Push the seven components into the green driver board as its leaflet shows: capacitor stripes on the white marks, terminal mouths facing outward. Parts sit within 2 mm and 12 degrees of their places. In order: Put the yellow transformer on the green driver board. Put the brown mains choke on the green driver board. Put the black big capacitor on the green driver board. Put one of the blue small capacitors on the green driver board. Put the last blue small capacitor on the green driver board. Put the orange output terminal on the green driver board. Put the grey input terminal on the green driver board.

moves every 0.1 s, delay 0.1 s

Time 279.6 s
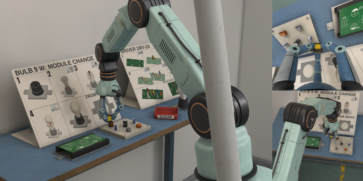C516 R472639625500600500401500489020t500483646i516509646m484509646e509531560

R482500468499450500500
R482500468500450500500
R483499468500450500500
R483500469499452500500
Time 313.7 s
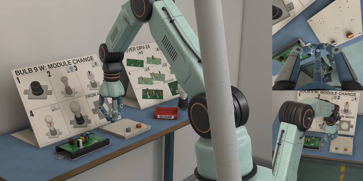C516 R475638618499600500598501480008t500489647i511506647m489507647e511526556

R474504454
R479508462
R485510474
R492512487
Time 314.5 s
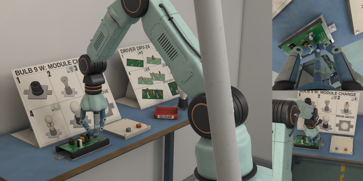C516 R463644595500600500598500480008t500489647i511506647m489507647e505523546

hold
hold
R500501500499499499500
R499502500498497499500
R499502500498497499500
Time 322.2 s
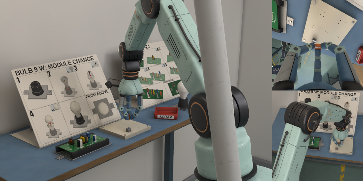C516 R492638625499600500570501571011t500484647i515509646m494503645e518525560

R459500468500451502500
R459500469499452502500
R462502470499456501500
R466505473499460501500
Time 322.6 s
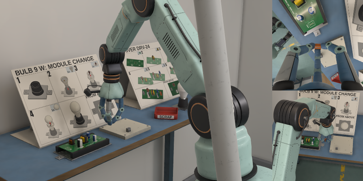C516 R474638611497600499505501600010t500484647i515509646m495503645e512523553

R476508482499471501500
R486511489499483501500
R493512495499492501500
R498511499
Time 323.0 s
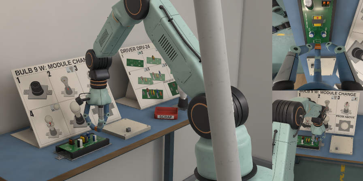C516 R465642603497600497468502595010t500484647i515509646m495503645e507525551

R500509501
R500506500
R500503500
hold
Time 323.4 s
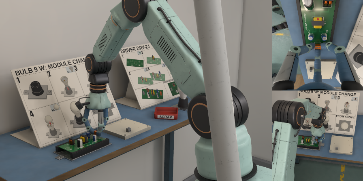C516 R465646603497600497467502595010t500484647i515509646m495503645e506526552

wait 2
R501500500
R501502500499499500500
R501503500499498500500i490491495m508496496
hold
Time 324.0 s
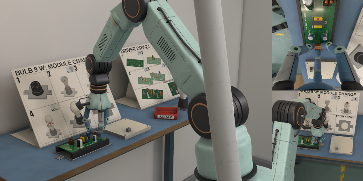C516 R465646603497600496467503594010t500484647i515509646m495503645e506527552

R501502501
R501503501
R500503500
R500503500
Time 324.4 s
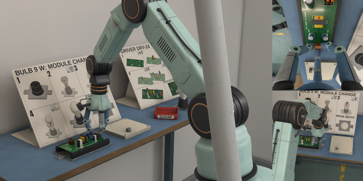C516 R465647604497600496466503594010t500484647i515509647m495503646e506527553

R500502500
R500502500
hold
R500502500
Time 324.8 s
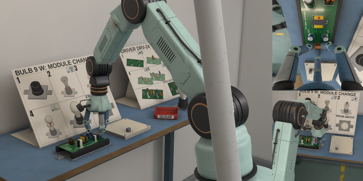C516 R465648604497600496466503594010t500484647i515509647m495503646e505528553

R500500500
hold
hold
hold
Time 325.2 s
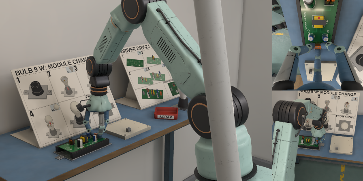C516 R465648604497600496466503594010t500484647i515509647m495503646e505528553

Ri490491494m506496496
hold
Rt500505498i494495497m504498498
Rt500501500i499500500m501500500
Rt500498500i502501500m498501500
Rt500496500i504502500m497502500
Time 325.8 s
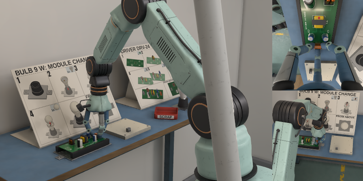C516 R465648604497600496466503594012t500483647i516510647m494504646e505528553

Rt500491500i508504500m488507500
Rt500492499i508504499m487508500
Rt500496500i507504500
Rt500501500i502501500
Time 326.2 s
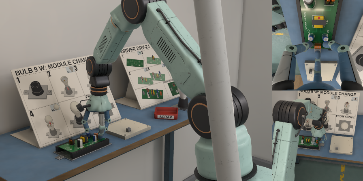C516 R465648604497600496466503594031t500475647i523513646m483510646e505528553

R500499500i497498501m497501501
R500495500
R501491500i497498500
R502487501500499500500
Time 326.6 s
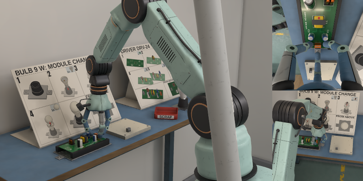C516 R465647604497600496466503594032t500476647i522512647m479512647e506527553

R511485507501494500500
R527485518501486499500
R541489527502478499500
R548496532502474499500
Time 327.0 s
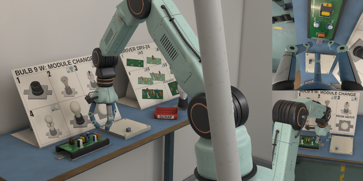C516 R473640609498600497452502588032t500476647i521512647m479512647e509524552

R547502531502476499500t500503499i497498499m503498499
R539507526502480499500t500506498i493496497m507496497
R526510517502486499500t500502499i498499499m502499499
R512510508501493499500t500503499i495498498m505497498
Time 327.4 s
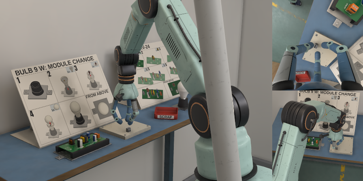C516 R491642621499600499427500568023t500480646i517510645m483509645e516524558

R503509502t500499501i501501501m499501501
R500507500t500503499i497498499m503498499
R500504500t500498501i503501502m497502502
R500502500
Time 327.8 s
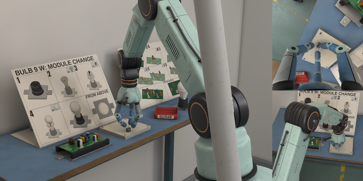C516 R493645623500600500424500565020t500481645i515509645m485509645e517526560

hold
hold
hold
R499503500
R499507501
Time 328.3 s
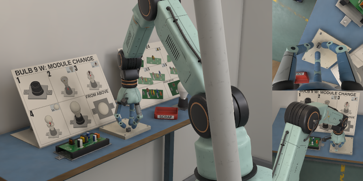C516 R493646623500600500424500565026t500479646i518510647m482510647e517526561

R500509501
R500509500
R500507500
R500504500t500505500i495498500m505497500
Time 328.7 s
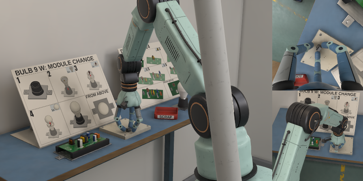C516 R493649623500600500424500565026t500479646i518510647m482511647e516528562

hold
Rt500505500i495497500m505497500
Rt500505500i495497500m505497500
Rt500505500i500500499m501500499
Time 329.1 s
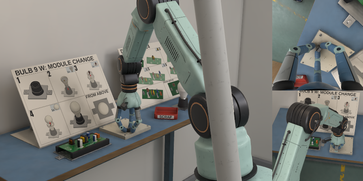C516 R493650623500600500424500565017t500484646i515508647m485508647e516529563

Rt500505500i500500499
Rt500505500
Rt500505500
Rt500505500
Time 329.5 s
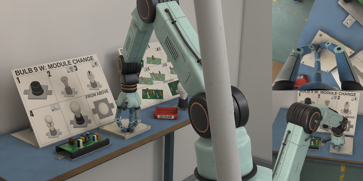C516 R493650623500600500424500565013t500491647i515508647m485508647e516528563

Rt500502499i495498498m504498498
Rt500503497i491495496m509495496
Rt500506495i487493493m512493493
Ri488494494m511494494
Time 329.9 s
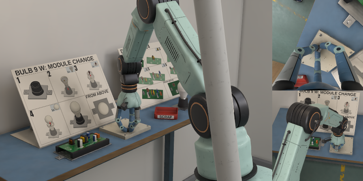C516 R493650623500600500424500565010t500493646i514507646m487507646e516528563

R500496500
R500492500i489496495m510496495
R500486500
R499482499500501500500
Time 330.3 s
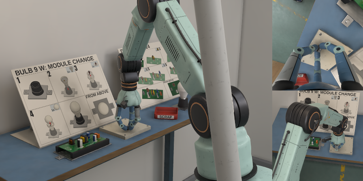C516 R493648623500600500424500565009t500493645i514507646m487507646e516528562

R495481495500505500500
R488482490500510500500
R476487480501520500500
R466492470501530500500
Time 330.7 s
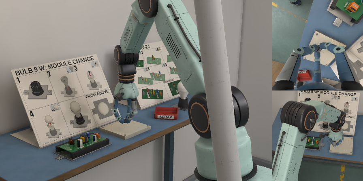C516 R489640620500600500432500574009t500493645i514507646m487507646e517524557

R457496462501536501500
R452499459501540501500
R451500458500542501500
R452500458500542501500
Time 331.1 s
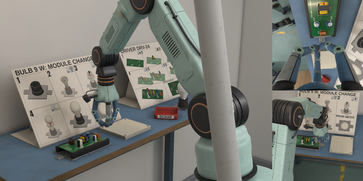C516 R470638603500600502481498598009t500493645i514507646m487507646e511520548

R451500457501543500500
R453500459501541500500i488496494m511497495
R457502463501538500500
R464505469501532500500
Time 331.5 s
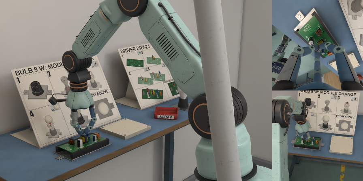C516 R450638585502600503541496591009t500493645i514507646m487507646e503521540

R475508479500522501500
R486510489500512501500
R494511495500505500500
R499512498
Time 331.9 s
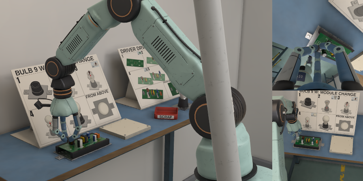C516 R440642576503600504565495576009t500493645i514507646m487507646e496525537

R500509500
R500506501500500501500
hold
R501501500
